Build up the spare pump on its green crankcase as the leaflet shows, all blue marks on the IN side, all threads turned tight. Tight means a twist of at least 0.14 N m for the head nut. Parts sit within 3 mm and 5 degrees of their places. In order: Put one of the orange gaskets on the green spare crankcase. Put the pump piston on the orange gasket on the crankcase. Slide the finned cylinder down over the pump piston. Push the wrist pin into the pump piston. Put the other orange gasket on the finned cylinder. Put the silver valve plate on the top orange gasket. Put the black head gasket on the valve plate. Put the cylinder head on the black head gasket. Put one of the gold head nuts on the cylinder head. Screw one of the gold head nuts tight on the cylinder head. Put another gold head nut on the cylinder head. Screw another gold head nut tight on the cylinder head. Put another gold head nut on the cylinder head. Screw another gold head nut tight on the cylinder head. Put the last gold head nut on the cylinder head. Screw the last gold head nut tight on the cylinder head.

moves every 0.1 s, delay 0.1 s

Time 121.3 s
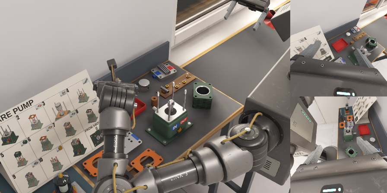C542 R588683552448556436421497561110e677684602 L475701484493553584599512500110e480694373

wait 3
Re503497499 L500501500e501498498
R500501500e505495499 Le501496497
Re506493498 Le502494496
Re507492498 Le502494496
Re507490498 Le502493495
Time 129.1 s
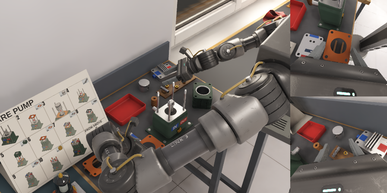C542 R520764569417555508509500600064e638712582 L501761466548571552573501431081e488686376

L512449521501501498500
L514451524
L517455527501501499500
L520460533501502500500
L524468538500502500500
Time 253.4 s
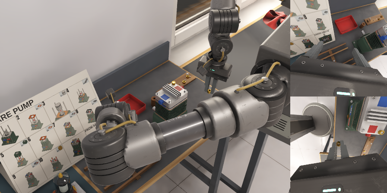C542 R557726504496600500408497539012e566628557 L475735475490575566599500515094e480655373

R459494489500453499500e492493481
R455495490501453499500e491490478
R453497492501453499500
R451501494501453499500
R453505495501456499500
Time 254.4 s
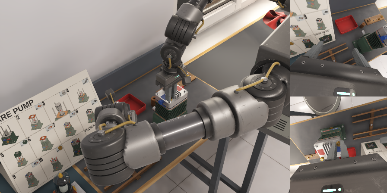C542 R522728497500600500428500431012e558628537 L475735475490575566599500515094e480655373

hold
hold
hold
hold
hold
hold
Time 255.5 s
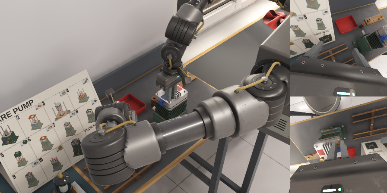C542 R523729497500600500428500431012e558628537 L475735475490575566599500515094e480655373

R501504500
R501503500
R500502500
R500501500
hold
hold
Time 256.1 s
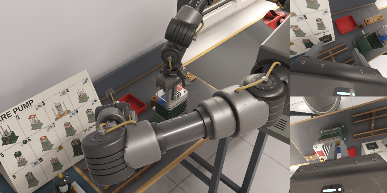C542 R523730497500600500428500431012e557629537 L475735475490575566599500515094e480655373

R500501500500523500500
R500501500500546500500
R500501500500560500500
R500501500500561500500
R500501500500561500500
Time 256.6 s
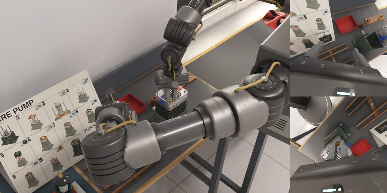C542 R523730497500600500401500485012e557633539 L475735475490575566599500515094e480655373

R500501500500560500500
R500501500500560500500e500506502
R500501500500560500500
R501501500500560500500e500500500
R501501500500560500500e500500500
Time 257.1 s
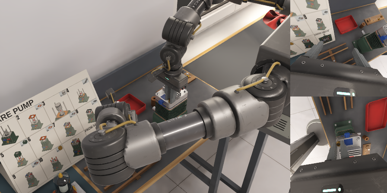C542 R523731497500600500437500578012e557639541 L475735475490575566599500515094e480655373

R501501500500561500500e500497499
R501501500500560500500e500501500
R501501500500560500500e500500500
R501501500500560500500e500502501
R501501500500560500500e500500500
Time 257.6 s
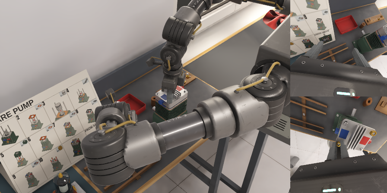C542 R523731497500600500536500593012e557638542 L475735475490575566599500515094e480655373

R501501500500560500500e500501500
R501501500500560500500e500501500
R501501500500560499500e499504498
R500501500500560499500e499502498
R500501500500560500500e500502501
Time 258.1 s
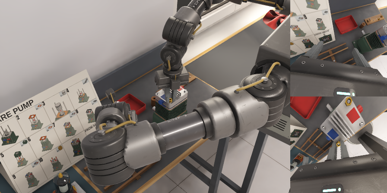C542 R523731497500600500599500516012e557639542 L475735475490575566599500515094e480655373

R500501500500561500500e500500500
R500501500500561500500e500497499
R500501500500560500500e500499500
R500501500500560500500e500500500
R500501500500561500500e500502501
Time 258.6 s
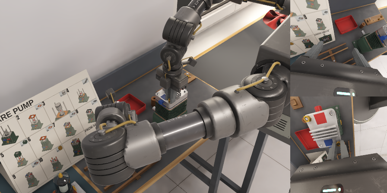C542 R523731497500600500563500422012e557638541 L475735475490575566599500515094e480655373

R500501500500557500500
R500501500500536500500
R500501500500515500500
hold
hold
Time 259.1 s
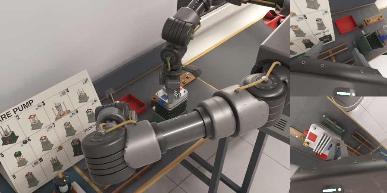C542 R523731497500600500503500400012e557640542 L475735475490575566599500515094e480655373

R500501500500500500510
R500501500500500500507
hold
hold
R500500500500495500500
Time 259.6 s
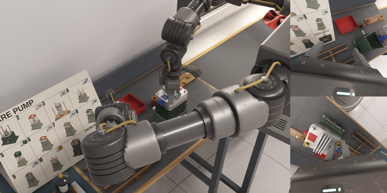C542 R523731497500600500502500400019e557641542 L475735475490575566599500515094e480655373

R500500500500476500500
R501500500500455500500e500487496
R501500500500443500500
R500499500500440500500
R500499500499439500500e500484493
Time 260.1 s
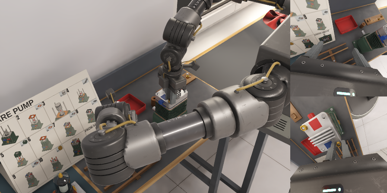C542 R523731497500600500560500420019e557637540 L475735475490575566599500515094e480655373

R500500500500440500500
R500500500500440500500
R501500500500440500500
R500500501500440500500e501493498
R500500500500441500500e500500500
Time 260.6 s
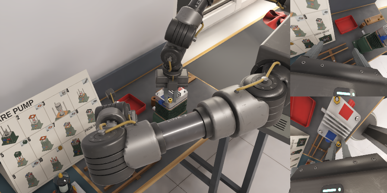C542 R523731497500600500600500502019e557629537 L475735475490575566599500515094e480655373

R500500500500440500500e500501501
R501500500500441500500e500501501
R501500500500439500500e500501501
R501500500500440500500
R500500500500440500500e500500500
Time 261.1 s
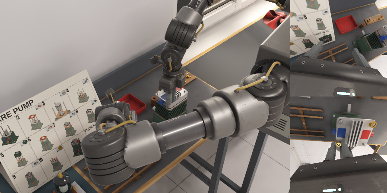C542 R523731497500600500539500592019e557630537 L475735475490575566599500515094e480655373

R500500500500440500500
R500500500500440500500e500501501
R500500500500440500500e500500500
R501500500500441500500e500502501
R500500500500441500500e500502501
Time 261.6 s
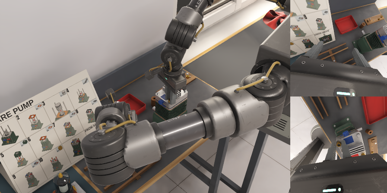C542 R523731497500600500448500585019e557629536 L475735475490575566599500515094e480655373

R500500500500440500500
R500500500500440500500e500500500
R501500500500440500500e500500501
R501500500500442500500e500503502
R500500500500452500500
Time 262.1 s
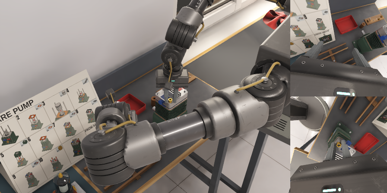C542 R523731497500600500401500488019e557629536 L475735475490575566599500515094e480655373

R500500500500464500500
R500499500500481500500
hold
R500500500500499500500
R500500501500500500490
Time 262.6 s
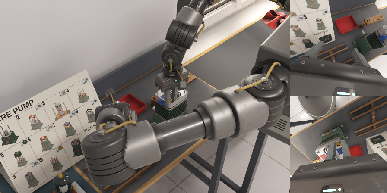C542 R523731497500600500415500447019e558627536 L475735475490575566599500515094e480655373

hold
hold
hold
R500500500500504500500
R500500500500522500500
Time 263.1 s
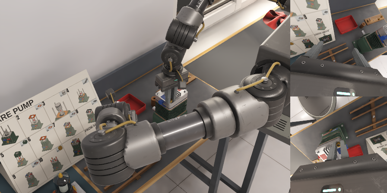C542 R523731497500600500415500447012e558627536 L475735475490575566599500515094e480655373

R500500500500543500500
R500500500500555500500
R501500500500557500500
R501500500500558500500
R501500500499558500500
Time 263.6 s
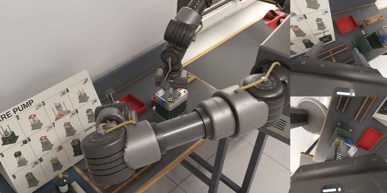C542 R523731497500600500403500523012e557633538 L475735475490575566599500515094e480655373

R501500500499558500500
R501500500500558500500
R501500500500558500500e500505502
R501500500500558500500e500500500
R501500500500558500500e500497499
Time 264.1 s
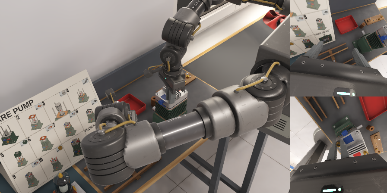C542 R522731497500600500468500595012e557640541 L475735476490575566599500515094e480655373

R501500499500557500500e500500500
R501500499500557500500e500499500
R501500499500558500500e500501501
R501500499500557500500e500499500
R501500499500558500500e500500500
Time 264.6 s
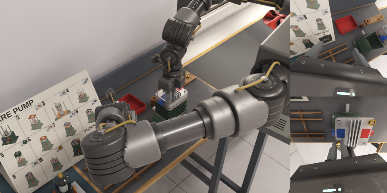C542 R522731497500600500563500578012e557639541 L475735476490575566599500515094e480655373

R501500499500557500500e500499500
R501500499500557500500e500502501
R501500499499557500500e500500500
R501500499499557500500e500501500
R501500499500557500500e500499500
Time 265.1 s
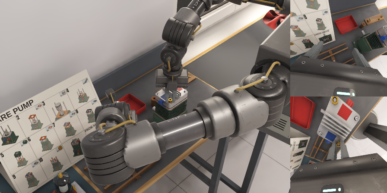C542 R523732497500600500599500488012e557639541 L475735476490575566599500515094e480655373

R501500499500557500500e500502500
R500500499500557500500e500500500
R500500499499558500500e500502500
R500500499499558500500e500500500
R500500499500554500500
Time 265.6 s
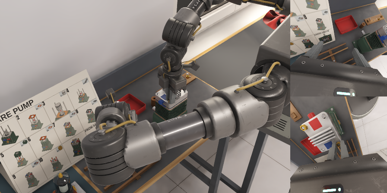C542 R523732497500600500543500410012e557639541 L475735475490575566599500515094e480655373

R500500499500535500500
hold
hold
hold
R500500499500500500510
R500500499499500500507
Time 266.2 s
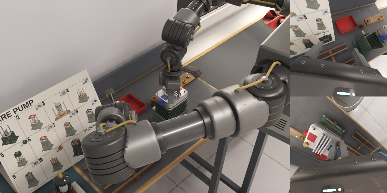C542 R523732497500600500503500400012e557641541 L475735475490575566599500515094e480655373

Re501496502
R500500501500500500500
R500500501500488500500
R500499500500465500500
R501499500500448500500
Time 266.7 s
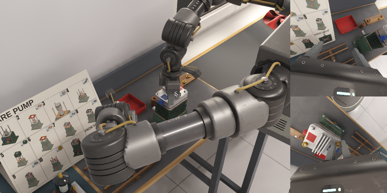C542 R523732497500600500509500400019e557640541 L475735475490575566599500515094e480655373

R501500500500441500500
R500500500500440501500e500484493
R500500500500440500500
R500499500500440500500
R500500500500440500500
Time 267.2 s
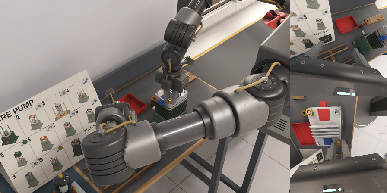C542 R523732497500600500587500451019e557633538 L475735475490575566599500515094e480655373

R501500501500440500500e501490497
R501500501500440500500e500498499
R500500500500440500500e500500500
R500500500500440500500e500502501
R500499500500440500500e500500500
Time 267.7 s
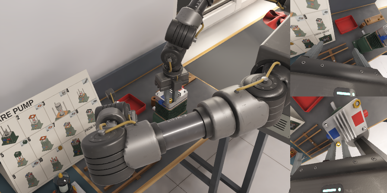C542 R523732497500600500586500552019e557629537 L475735475490575566599500515094e480655373

R501500500500440500500e500500501
R500500500500440500500e500501501
R500500500500440500500
R500500500500440500500e500500500
R501500500500440500500e500502502
